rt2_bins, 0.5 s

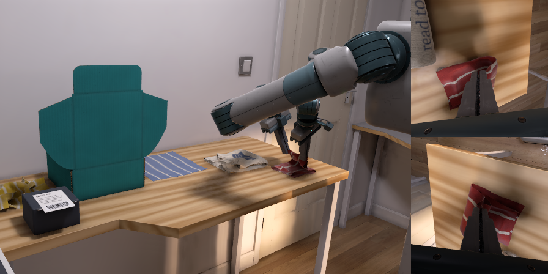R 416 -56 73, 23 -42 -88, 3 91 -42, 3. L 506 -59 73, -17 -40 -90, -3 -91 41, 3. Base. Camera -417 1221 547, 71 -65 -27, -66 -75 6

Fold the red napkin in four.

0 130 153 100 102 134 124 252 130 154 101 100 133 124 247 128 128 128
